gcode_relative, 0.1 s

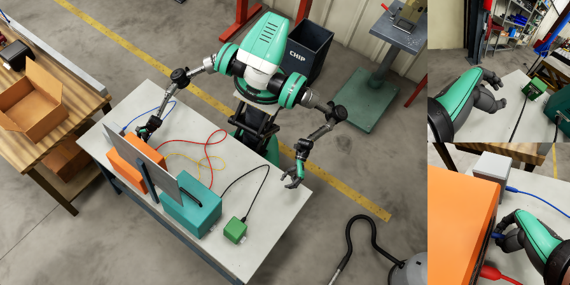R 618 -422 63, 47 19 -86, -18 -94 -30, 8, tips 7 37 123, 20 59 124, 9 61 126, -10 43 56, -22 42 51. L 444 401 196, 71 -42 -57, -51 -86 -1, 28, tips 15 -26 124, 24 -69 125, 6 -68 125, -10 -40 66, -22 -39 59. Base. Camera 1254 508 1936, -41 -27 -87, -54 84 -1

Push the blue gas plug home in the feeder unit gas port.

T1 G91 G1 X-1.3 Y-0.3 Z0.0 A0.0 B0.0 C0.0 S0.0
T2 G91 G1 X0.0 Y0.0 Z0.0 A0.0 B0.0 C0.0 S27.9
